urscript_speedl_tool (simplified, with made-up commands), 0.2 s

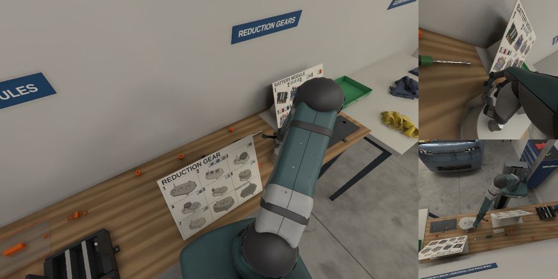R 354 776 625, 1 100 2, 41 -3 91, 0, tips 10 37 106, 25 53 109, 7 43 71. Base. Head -17 50. Camera 853, 0 76 64, 100 0 0

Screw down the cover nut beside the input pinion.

speedl(in_tool([0.000, 0.000, 0.000, 0.00, 0.00, 0.00]), a=5)
rq_move(255)
set_thumb([0.007, -0.004, 0.000])
set_index([0.000, 0.000, 0.000])
set_middle([0.000, 0.000, 0.000])
set_base([0.000, 0.000, 0.00])
set_head([0.00, 0.00])
